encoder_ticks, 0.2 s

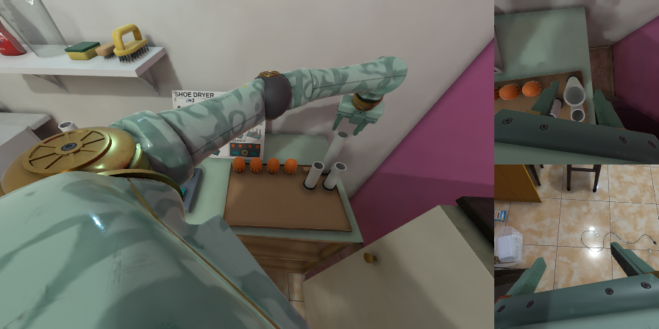R joints -20 1 54 29 118 21 118, -203 -455 516, -41 -42 -81, -84 51 16, 110. L joints 91 14 -80 44 97 -101 87, 685 208 1028, 25 14 -96, 45 -89 -1, 59. Torso joints 360. Base. Head 50 49. Camera 109 60 1393, 43 50 -75, 76 -65 0
1821,2059,2658,2379,3390,2283,3393,110,3084,2211,1142,2544,3155,896,3036,59,360,0,0,2048,2613,2603

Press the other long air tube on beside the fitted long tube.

1820,2058,2658,2381,3391,2284,3391,110,3071,2224,1141,2568,3144,913,3037,59,359,0,0,2048,2613,2603
